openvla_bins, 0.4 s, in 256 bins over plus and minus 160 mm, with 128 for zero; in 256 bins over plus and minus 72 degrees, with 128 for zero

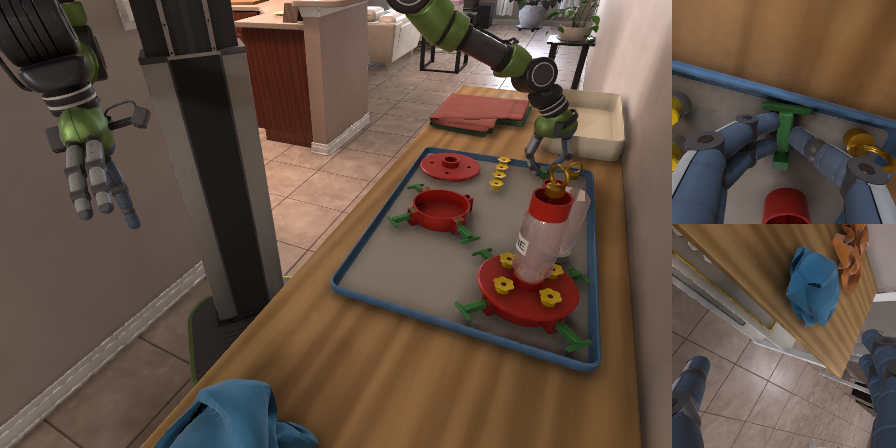R -293 -15 536, 35 94 -4, 19 -11 -98, 126, tips 0 -75 146, 12 74 147, -12 74 147. L 519 -139 1006, 5 82 57, 96 12 -26, 6, tips 0 12 144, 12 -11 146, -12 -12 146. Base. Camera 510, -5 -82 -57

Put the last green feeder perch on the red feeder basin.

128 128 128 128 128 128 255 128 128 128 128 128 128 128 128 128 88 121 91 130 145 140 0 128 128 128 128 128 128 128 128 128 128 128 128
